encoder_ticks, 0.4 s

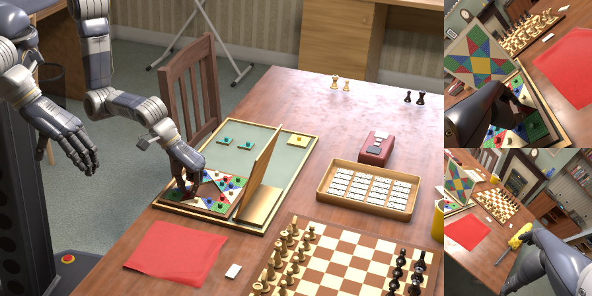R joints 96 67 -38 111 81 -108 -1, 324 -449 362, 0 0 -100, 100 0 0, 96, tips 15 -12 123, 21 106 124, 4 106 125, -13 107 122, -28 104 102. L joints -47 14 8 90 -21 -72 32, 450 -41 45, 0 0 -100, -99 13 0, 1, tips 15 -35 124, 16 -58 125, 7 -44 65, -10 -41 59, -22 -41 53. Torso joints 585. Base. Camera 873 -1413 1024, -20 84 -51, 97 25 2
3145,2810,1611,3314,2968,824,2037,96,15,-12,123,21,106,124,4,106,125,-13,107,122,-28,104,102,1515,2208,2137,3076,1809,1225,2412,1,15,-35,124,16,-58,125,7,-44,65,-10,-41,59,-22,-41,53,585,0,0,2048

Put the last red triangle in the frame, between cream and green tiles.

3145,2810,1611,3314,2968,824,2037,96,15,-12,123,21,106,124,4,106,125,-13,107,122,-28,104,102,1512,2206,2134,3070,1806,1232,2421,1,16,-41,123,17,-52,124,7,-44,65,-10,-41,59,-21,-40,53,585,0,0,2048
